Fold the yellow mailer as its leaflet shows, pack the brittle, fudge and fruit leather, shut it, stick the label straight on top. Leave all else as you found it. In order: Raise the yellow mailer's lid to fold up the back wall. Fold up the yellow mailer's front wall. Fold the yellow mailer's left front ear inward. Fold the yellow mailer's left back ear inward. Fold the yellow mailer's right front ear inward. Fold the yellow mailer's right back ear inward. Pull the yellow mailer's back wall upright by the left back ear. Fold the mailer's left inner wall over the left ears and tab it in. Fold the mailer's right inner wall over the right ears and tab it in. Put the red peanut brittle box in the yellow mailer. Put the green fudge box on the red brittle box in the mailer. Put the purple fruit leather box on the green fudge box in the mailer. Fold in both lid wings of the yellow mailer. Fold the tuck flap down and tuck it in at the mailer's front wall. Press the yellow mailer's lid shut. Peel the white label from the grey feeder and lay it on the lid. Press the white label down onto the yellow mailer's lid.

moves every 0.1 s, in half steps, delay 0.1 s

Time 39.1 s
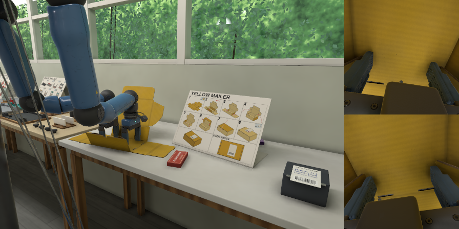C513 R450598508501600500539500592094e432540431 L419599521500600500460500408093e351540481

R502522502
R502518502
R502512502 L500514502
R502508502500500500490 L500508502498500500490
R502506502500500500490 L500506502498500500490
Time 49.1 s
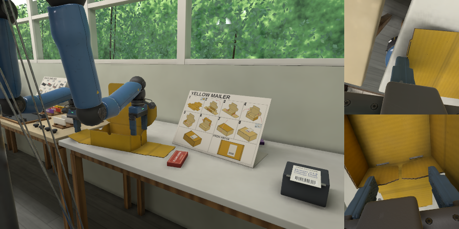C513 R461581504501600501539499592087e434540431 L368593543501600500593499463000e336541470

L548480482487500469500
L557492478486500465500
L555500478485502469500
L530500491491502482500
L510500500
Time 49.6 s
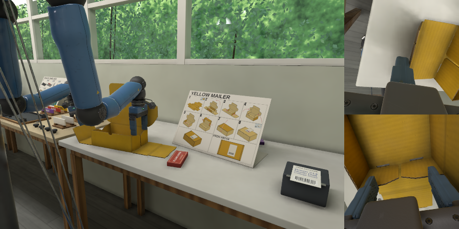C513 R462581504501600500539499592086e434540431 L380587538527596489589471464000e336541470

hold
hold
hold
hold
L515478495512500502518
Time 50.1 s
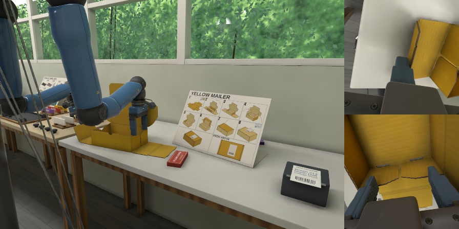C513 R462581504501600500539499592086e434540431 L380587538530595488588468464000e336541471

L530454489528500505540
L541442487536498513500
L546438484541494520540
L550444481537494521540
L557456478525494517540
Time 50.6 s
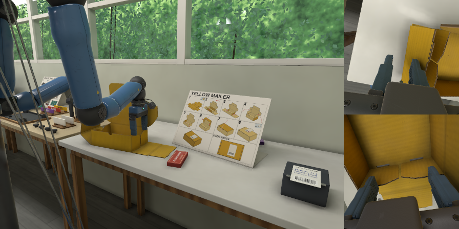C513 R462581504501600500539499592086e434540431 L390573534518597518591491460037e331541465

L568476474512496510527
L576494471499500504500
L565512477490502498500
L550524483489502496500
L539530487489502492500
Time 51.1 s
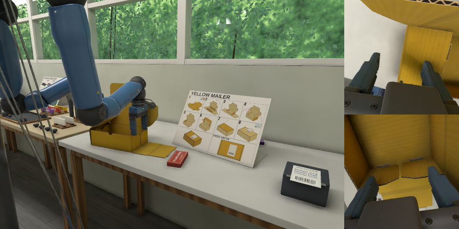C513 R462581504501600501539499592087e434540431 L407570527511597523592498462071e337541473

L532532490488504488500
L521526496486506477500
L512520502486508467500
L508522503487510463500
L508526501488510463500
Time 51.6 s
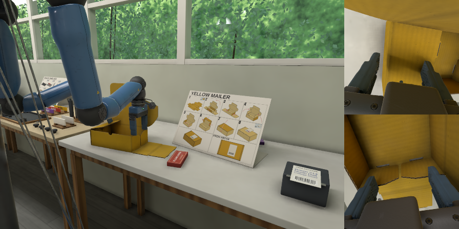C513 R462581504501600501539499592087e434540431 L413577525533594510587474458072e335541471

L505530495495506475500
L504532489503502492496
L506532489516496515500
L505530497527490529484
L499526506535486531500
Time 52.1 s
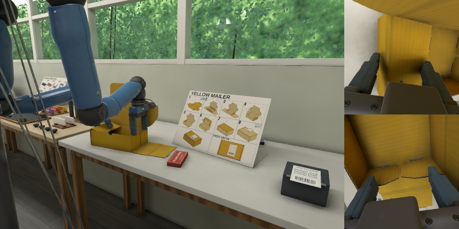C513 R462581504501600500539499592087e434540431 L415585523537591517586474456072e329541467

L494526509537484529472
L494526511531488522500
L499528508523492510490
L501534508516496503500
R498520498 L504534509508500499490
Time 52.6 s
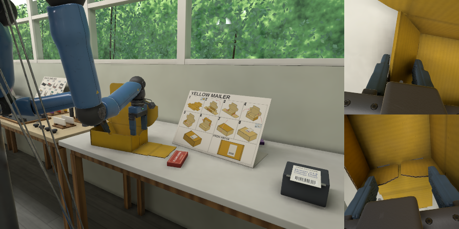C513 R461581504501600500539499592087e434540431 L412590525519588544593499462040e328541469

L502524511502500498487
L496516509498500500490
L496512509498500502490
L494508509500500502490
L494506509500500502490
